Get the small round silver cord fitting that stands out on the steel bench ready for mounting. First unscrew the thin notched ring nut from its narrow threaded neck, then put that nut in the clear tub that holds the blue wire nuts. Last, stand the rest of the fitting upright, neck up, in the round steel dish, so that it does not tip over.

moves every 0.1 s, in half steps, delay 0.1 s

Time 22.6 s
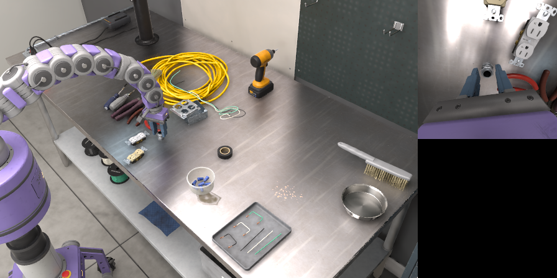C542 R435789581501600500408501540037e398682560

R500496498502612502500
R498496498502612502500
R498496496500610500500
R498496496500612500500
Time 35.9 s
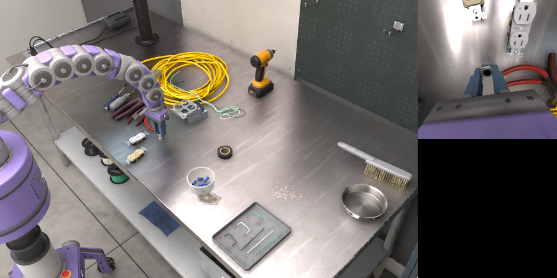C542 R435788581500600500416500555026e398682560

R498506496500392498500
R498506496500392498500
R498506498498392500500
R498506498498392500500
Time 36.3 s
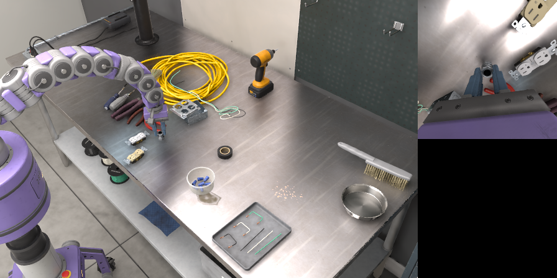C542 R435788581500600501402501479026e398682559

R496506498500394498500
R496506496500392498500
R496506496498392500500
R496506496498396500500
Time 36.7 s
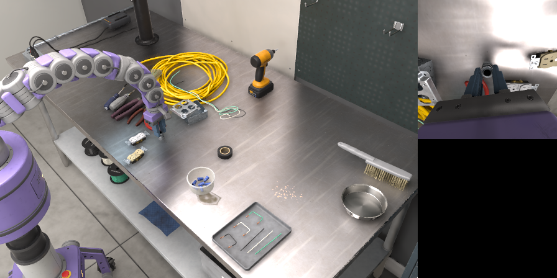C542 R435788581500600501446501416026e398683558

R496502496500422500500
R498498496500448500500
R498498498500472500500
hold
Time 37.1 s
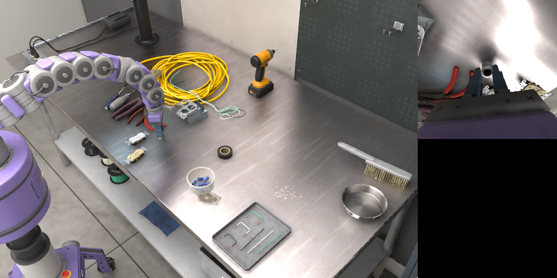C542 R435788581500600500502500400026e398684556

hold
R498498496500500500511
hold
hold
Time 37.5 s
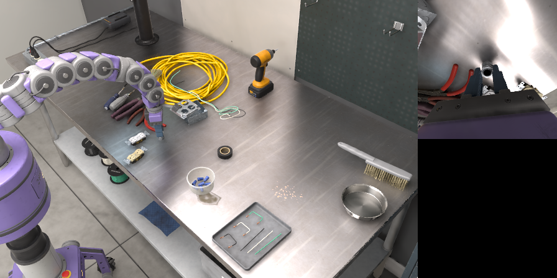C542 R435788581500600500506500400030e398684556

hold
R498496498500504500500
R498496498500528500500
R498496498500556500500
